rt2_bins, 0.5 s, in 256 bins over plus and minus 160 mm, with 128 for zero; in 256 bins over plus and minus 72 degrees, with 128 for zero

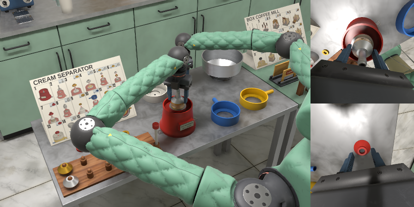R 992 -108 51, 0 0 -100, 100 5 0, 50. L 712 97 157, 0 0 -100, -78 -63 0, 62. Base. Camera -319 736 1046, 71 -36 -60, -48 -88 -3

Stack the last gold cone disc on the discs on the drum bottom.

0 128 128 128 128 128 128 138 128 128 138 128 128 128 92 128 128 128
